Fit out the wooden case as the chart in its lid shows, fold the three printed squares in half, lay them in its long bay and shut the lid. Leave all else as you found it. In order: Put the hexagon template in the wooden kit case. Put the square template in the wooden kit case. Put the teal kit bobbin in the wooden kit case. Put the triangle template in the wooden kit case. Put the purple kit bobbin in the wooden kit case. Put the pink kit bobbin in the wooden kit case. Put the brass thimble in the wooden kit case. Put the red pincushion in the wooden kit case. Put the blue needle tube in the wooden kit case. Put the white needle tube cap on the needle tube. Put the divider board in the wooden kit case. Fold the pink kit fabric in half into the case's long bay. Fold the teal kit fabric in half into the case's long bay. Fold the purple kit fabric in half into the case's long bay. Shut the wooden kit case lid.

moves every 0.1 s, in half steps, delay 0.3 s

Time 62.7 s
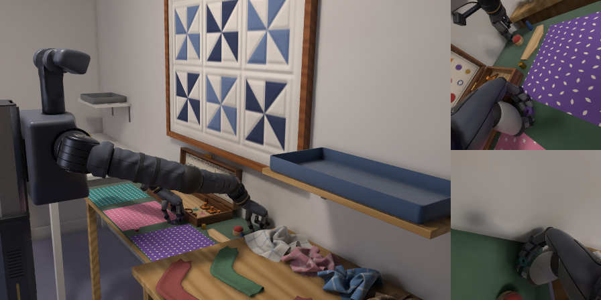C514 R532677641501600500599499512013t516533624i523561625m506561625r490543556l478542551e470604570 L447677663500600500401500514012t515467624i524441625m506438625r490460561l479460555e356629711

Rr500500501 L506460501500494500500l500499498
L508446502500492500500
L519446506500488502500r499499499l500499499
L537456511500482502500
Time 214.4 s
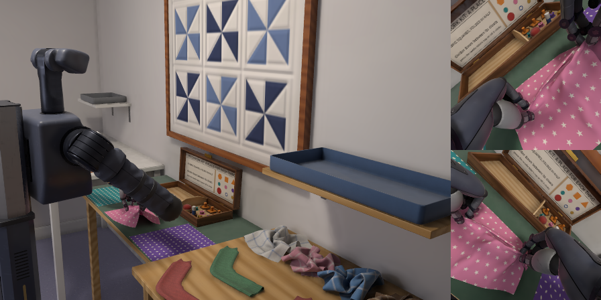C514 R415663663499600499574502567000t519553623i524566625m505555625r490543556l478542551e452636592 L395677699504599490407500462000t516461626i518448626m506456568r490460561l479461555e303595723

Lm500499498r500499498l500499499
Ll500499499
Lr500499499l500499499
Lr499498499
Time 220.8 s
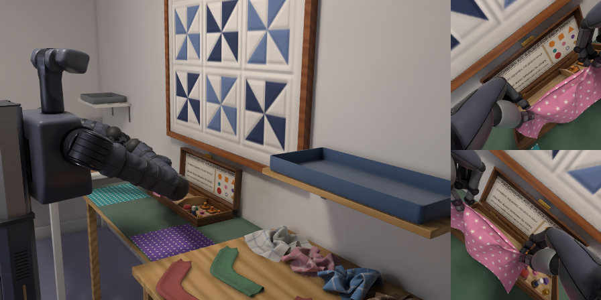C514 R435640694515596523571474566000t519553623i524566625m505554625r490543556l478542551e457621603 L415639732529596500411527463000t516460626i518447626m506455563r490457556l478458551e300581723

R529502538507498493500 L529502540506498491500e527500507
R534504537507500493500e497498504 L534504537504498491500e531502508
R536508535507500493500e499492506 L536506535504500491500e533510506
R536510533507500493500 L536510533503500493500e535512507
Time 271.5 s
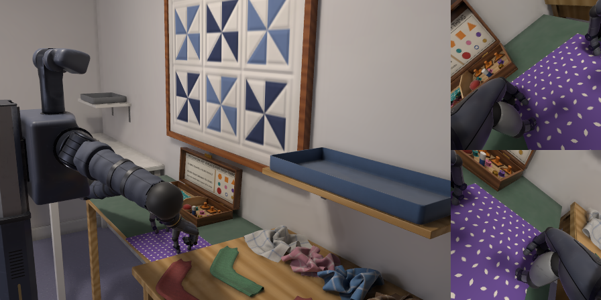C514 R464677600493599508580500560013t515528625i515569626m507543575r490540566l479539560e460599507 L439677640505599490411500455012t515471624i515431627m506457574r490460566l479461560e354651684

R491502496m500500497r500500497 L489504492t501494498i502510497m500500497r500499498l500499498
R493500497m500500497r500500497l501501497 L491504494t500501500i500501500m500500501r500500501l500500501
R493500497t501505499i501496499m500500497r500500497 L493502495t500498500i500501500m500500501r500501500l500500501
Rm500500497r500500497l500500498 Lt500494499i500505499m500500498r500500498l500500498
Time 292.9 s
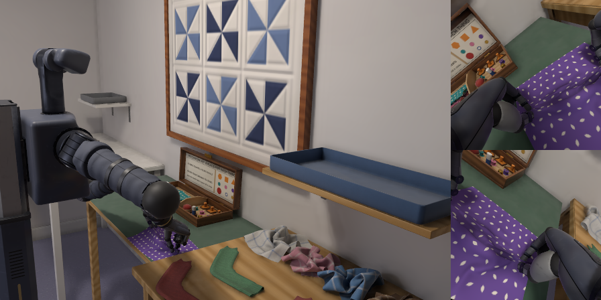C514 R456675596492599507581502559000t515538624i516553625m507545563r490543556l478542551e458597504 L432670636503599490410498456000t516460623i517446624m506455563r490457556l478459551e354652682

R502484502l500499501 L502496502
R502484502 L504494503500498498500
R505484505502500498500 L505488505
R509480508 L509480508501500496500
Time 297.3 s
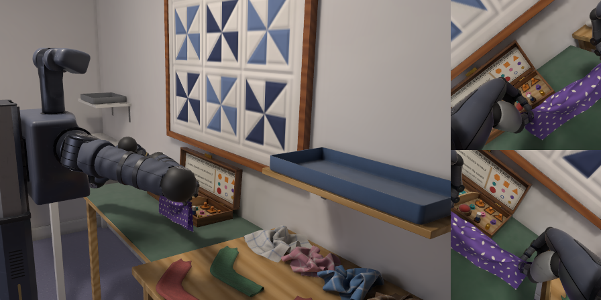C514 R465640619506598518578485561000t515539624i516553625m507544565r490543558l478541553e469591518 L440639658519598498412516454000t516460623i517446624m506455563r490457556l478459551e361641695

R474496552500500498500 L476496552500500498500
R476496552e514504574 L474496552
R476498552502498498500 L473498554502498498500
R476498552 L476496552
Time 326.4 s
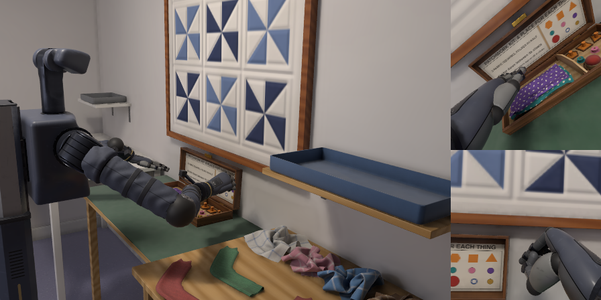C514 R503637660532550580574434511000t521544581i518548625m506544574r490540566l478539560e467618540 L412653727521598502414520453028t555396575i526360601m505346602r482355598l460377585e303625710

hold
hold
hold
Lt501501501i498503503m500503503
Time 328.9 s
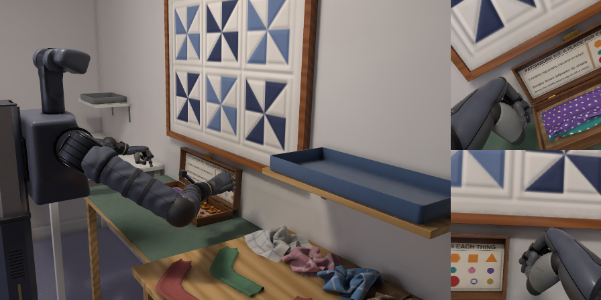C514 R503637660532550580574434511000t521544581i518548625m506544574r490540566l478539560e467618540 L411643756551585508428548449000t521456580i517452625m506456575r490460566l478461560e294617711

R513498517 L518490542493500482500e523474527
R515498517 L518492542491500484500e532508512
R517496520 L526494544487500481500
R518496522 L534494545486500479500
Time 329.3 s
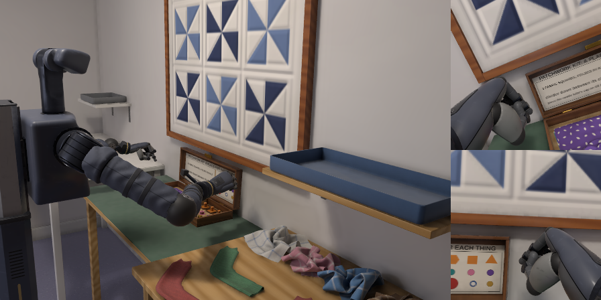C514 R505637662532550580574434511000t521544581i518548625m506544574r490540566l478539560e467619542 L414639768565575510440559446000t521456580i517452624m506456575r490460566l478461560e297615713

R518496522 L538496544486502477500
R520498522 L539496542488502477500
R520498522e505492525 L541496539488502479500
R520498522 L544496537489502482500
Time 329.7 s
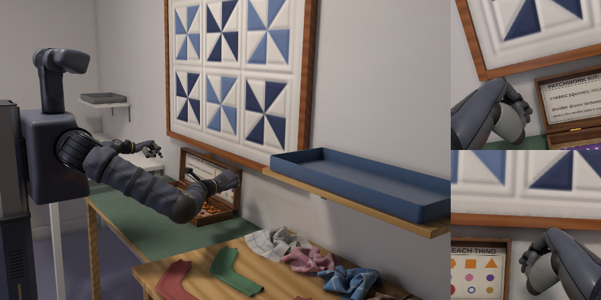C514 R508636667532550580574434511000t521544581i518548625m506544574r490540566l478539560e468619546 L421637778575566502448561440000t521456580i517452624m506456575r490460566l478461560e309624713

R518498522 L549498532494500489500
R519500520 L552498526
R519498520 L551498522
R519498518 L546498517
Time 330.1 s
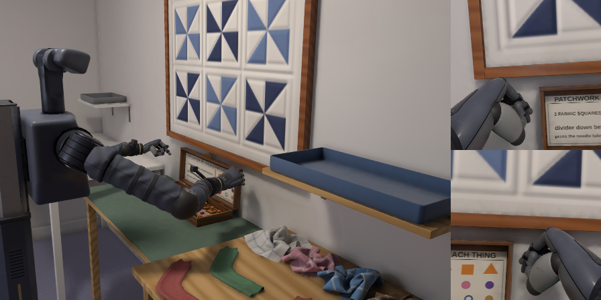C514 R512636671532550580574434511000t521544581i518548625m506544574r490540566l478539560e468618552 L430636785584554495456563436000t521456580i517452624m506456575r490460566l478461560e329632712

R512500512 L534500513
R509500508 L523500508
hold
hold
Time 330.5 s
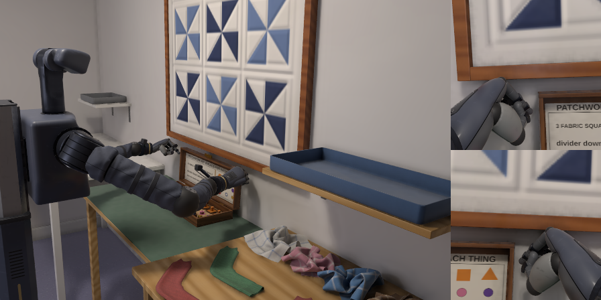C514 R517636676532550580574434511000t521544581i518548625m506544574r490540566l478539560e468618557 L442636790585553495457563435000t521456580i517452624m506456575r490460566l478461560e345628713

L500500500
hold
R500502500
hold
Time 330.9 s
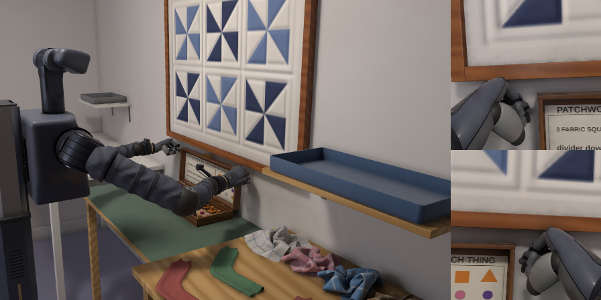C514 R518636677532550580574434511000t521544581i518548625m506544574r490540566l478539560e468618558 L444636791585553496457563435000t521456580i517452624m506456575r490460566l478461560e348626714

hold
hold
R498500502 L501500496
R497500506 L503500493
R495500507 L505500493
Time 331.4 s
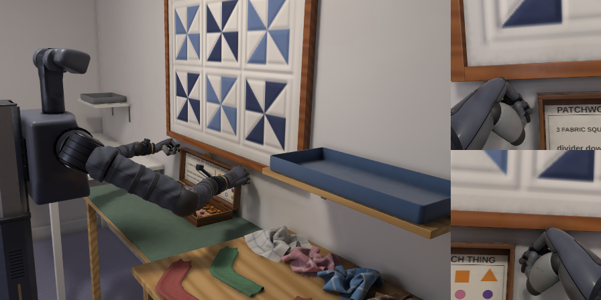C514 R518636677532550580574434511000t521544581i518548625m506544574r490540566l478539560e468618558 L444636791585553496457563435000t521456580i517452624m506456575r490460566l478461560e349626714

R495498505 L505498493
R497498504 L503498493
R499500504
R500500502 L502500498
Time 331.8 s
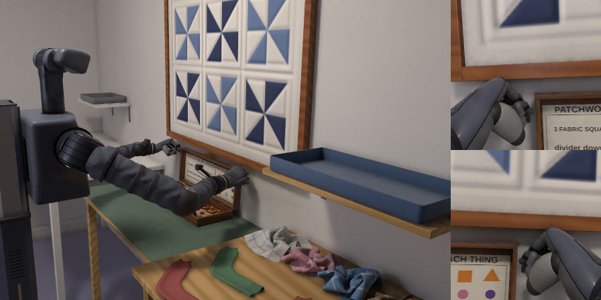C514 R517636678532550580574434511000t521544581i518548625m506544574r490540566l478539560e468618559 L445636790585553496457563435000t521456580i517452624m506456575r490460566l478461560e348627713

R498500502 L503500496
R498500502
R497500504 L501500496
R497500504 L503500496
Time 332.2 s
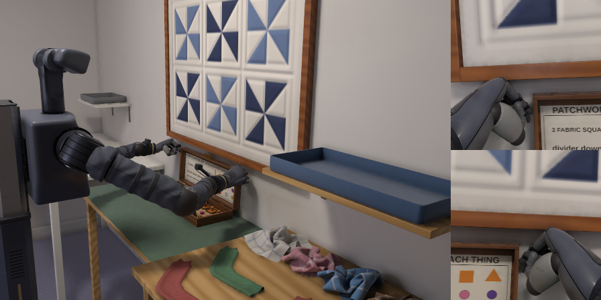C514 R517636679532550580574434511000t521544581i518548625m506544574r490540566l478539560e468618560 L446636789585553496457563435000t521456580i517452624m506456575r490460566l478461560e348627713

L503500496
Ri499500500 L503500496
R497500504
hold
hold
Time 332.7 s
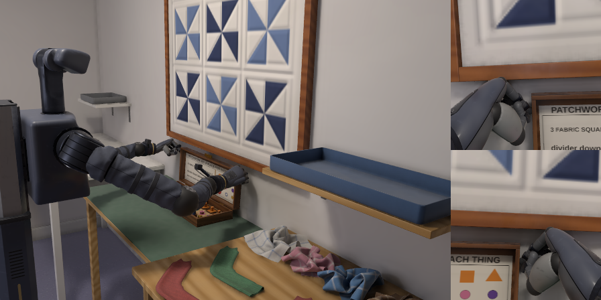C514 R516636679533550580574434511000t521544581i517548625m506544574r490540566l478539560e468619560 L446636788585553496457563435000t521456580i517452625m506456575r490460566l478461560e348628713

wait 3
L503500496
R497500504 L505500495
R495500505
L505500493
R495500507 Li500502499
Re503492505
R493498507i500499500 L506500491
R489498504 L502498490i500501500
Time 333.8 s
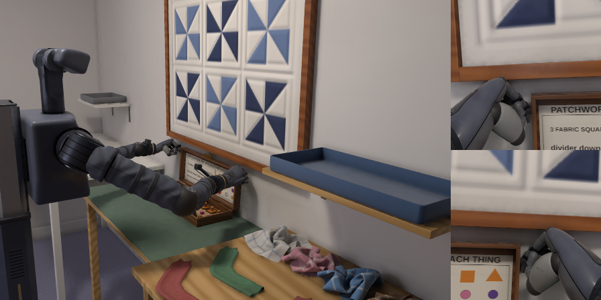C514 R516636679533550580574434511000t521544581i517549625m506544574r490540566l478539560e468619560 L446636788585553496457563435000t521456580i517451625m506456575r490460566l478461560e347628713

R485498501i500498499 L498498487i500501500
R482496499498498500500 L493496484i500503499e475502503
R477494493i500497499 L487496483500502502500i501506498e469504502
R473494491500498502500i500496499 L485496481e469508500
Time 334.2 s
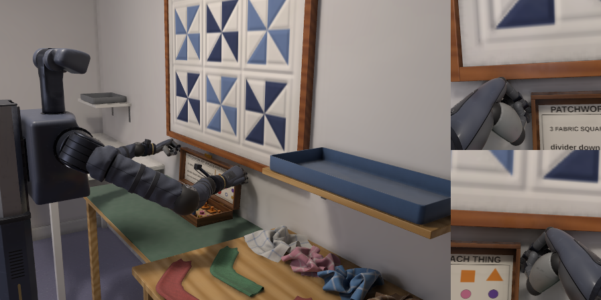C514 R516636679533550580574434511000t521544581i517550625m506544574r490540566l478539560e468618560 L445636788585553496457563435000t521456580i517449625m506456575r490460566l478461560e346629712

R473498491i501495499 L483498480
R473498491 L484500479
R471500490498498500500i501493498 L482500476500502502500i501506498
R470502488 L480502476
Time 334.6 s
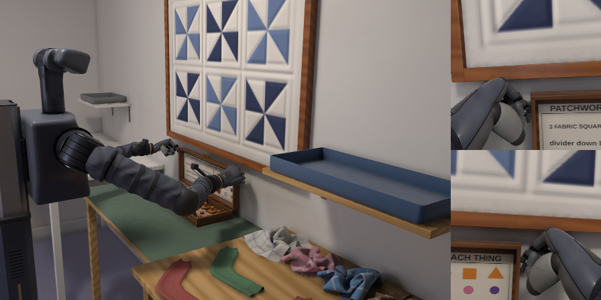C514 R512636677533551579574434512000t521544581i517552626m506544574r490540566l478539560e469617557 L442636786584554496457563435000t521456580i517449626m506456575r490460566l478461560e340630713

R470502488i501493497 L480504476i501507498
R471504490500498502500i501493498 L482506476i501507498
R471506490e500498488 L484508479500502502500i501508497
R471508492498496502500 L486508479
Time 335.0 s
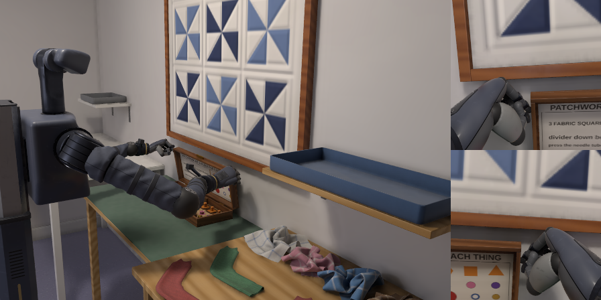C514 R508636674533552579574434512000t521544581i517550625m506544574r490540566l478539560e468618554 L438635783584555497456562435000t521456580i517449626m506456575r490460566l478461560e332631712

R474508495 L487510481
R478508496 L491510482i501507497
R482506499 L495508485500504502500i501508497
R487506502 L500506488
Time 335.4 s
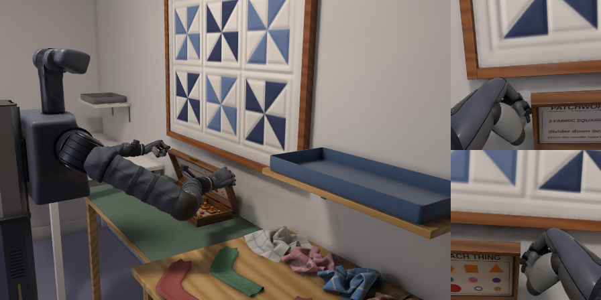C514 R503636671533552579575435512000t521544581i517547624m506544574r490540566l478539560e468618550 L433636780583555497456562435000t521456580i517452625m506456575r490460566l478461560e325632711

R491504504 L504506489
Ri500497499 Li501506498
L506504491i501505498
hold
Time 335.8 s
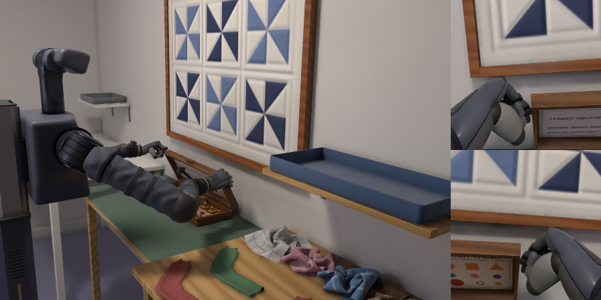C514 R500638669532553578575435513000t521544581i517547624m506544574r490540566l478539560e468619548 L429637778583556496455562435000t521456580i517453624m506456575r490460566l478461560e322633710

Li501504498
hold
Ri500498499 Li501505498
hold
Ri500499500
R491502504 L504504489
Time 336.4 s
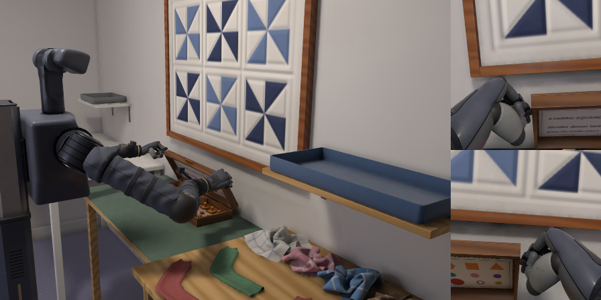C514 R500638668532553578575435513000t521544581i517546624m506544574r490540566l478539560e468619548 L429638778583556496455562435000t521456580i518454624m506456575r490460566l478461560e322633710

R485504501 L499506485
R482508499i500499500 L493510482
R478510498500498502500i500499500 L492512480500502502500
R474512495498500502500 L488516477
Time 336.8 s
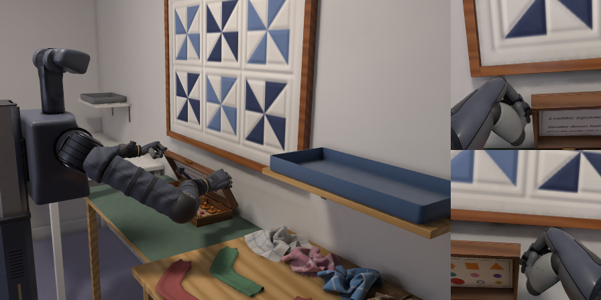C514 R499638668532553578575435514000t521544581i517547624m506544574r490540566l478539560e467619548 L429638777583556496455562435000t521456580i518454624m506456575r490460566l478461560e321633710

R473516493i500499500 L484520477i501504499
R471520490i500499500 L482522476500502502500
R471522490500498502500e496506491 L483524474i500502499
R471524490498498502500 L483526474497502504500i500502499
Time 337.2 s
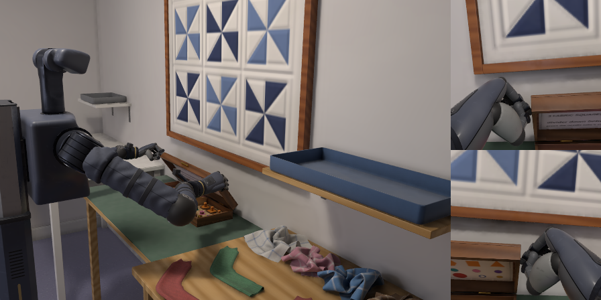C514 R495640666533554577575435514000t521544581i517548624m506544574r490540566l478539560e467620546 L425640775582557497455562435000t521456580i518454624m506456575r490460566l478461560e317634708

R473526491 L484530477
R473530491498498502500 L484532479500502502500i501505498e483510482
R475530493 L486532479500502502500
R477530493 L490532480
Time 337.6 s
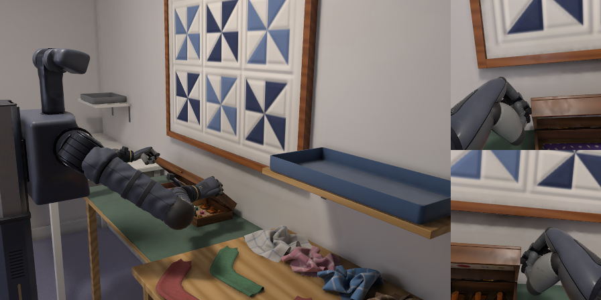C514 R490645662532555577575436514000t521544581i517549625m506544574r490540566l478539560e465622543 L419645771581558496454560435000t521456580i517452624m506456575r490460566l478461560e312635705

R478528496500498502500 L492532480500502502500
R480528496 L492532480i501504499
R482528499498498502500 L493530482
R484528499e495508503 L495530485498502502500
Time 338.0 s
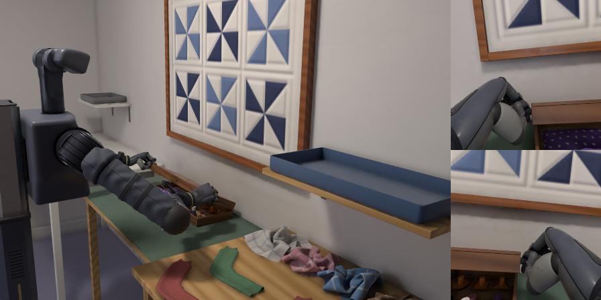C514 R486650660532556576576436515000t521544581i517548625m506544574r490540566l478539560e463625541 L415650769581559497454560435000t521456580i517454624m506456575r490460566l478461560e308638701

R486526499e497506504 L499528485i500501499
R487524502 L499526485500504502500i500501500
R489522502i500498499 L501524486
R489518502500498502500 L502520488i500501500
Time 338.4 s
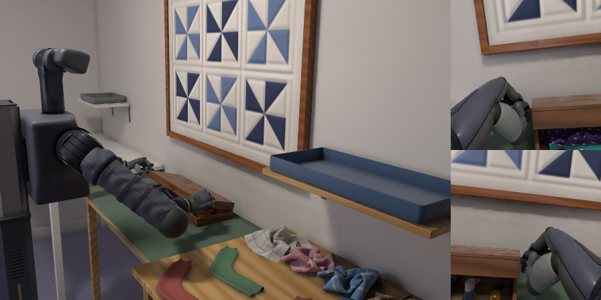C514 R483657658531558575576437516000t521544581i517548625m506544574r490540566l478539560e461627540 L412656767580560497453560435000t521456580i518454624m506456575r490460566l478461560e307641697

R491518502i501497499 L504520489i500502499
R493516505i500499500 L504518491i500501500
R493514505500498500500 L504514491500502502500
R493512505i501497499 L506512491i500503499
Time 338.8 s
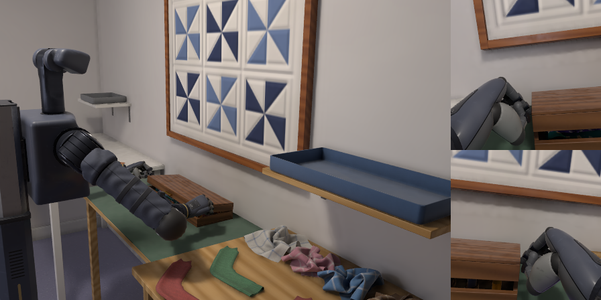C514 R481662657531558575577438517000t521544581i517549625m506544574r490540566l478539560e460629540 L411662766579561496452559436000t521456580i517453624m506456575r490460566l478461560e308643694

R493510505 L506512491i500502499
R495508505 L506510491
R493508505i500497499 L506508491i500501500
R495510505 L506510491i500501500
